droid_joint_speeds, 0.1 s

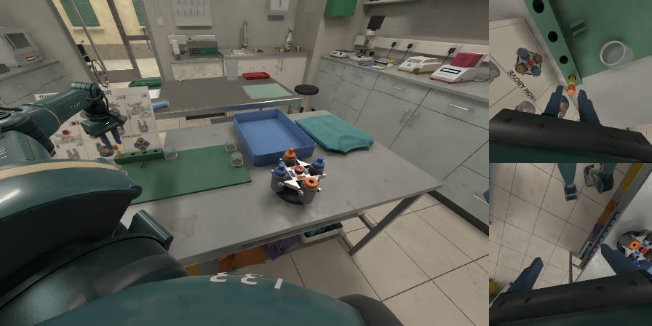R joints 137 46 -107 109 -54 97 -120, 370 -190 332, 0 0 -100, 0 100 0, 110. L joints 91 92 -94 46 -96 82 -122, 247 807 109, -3 18 -98, -97 -23 -1, 29. Torso joints 310. Base. Head 35 41. Camera 98 48 487, 62 43 -66, 57 -82 0

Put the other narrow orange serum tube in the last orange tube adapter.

[0.00, 0.00, 0.00, 0.00, 0.00, 0.00, 0.00, 0.00, -0.05, -0.01, -0.05, -0.04, 0.08, -0.08, -0.03, 0.73, 0.000, 0.000, 0.000, 0.00, 0.00, 0.00]
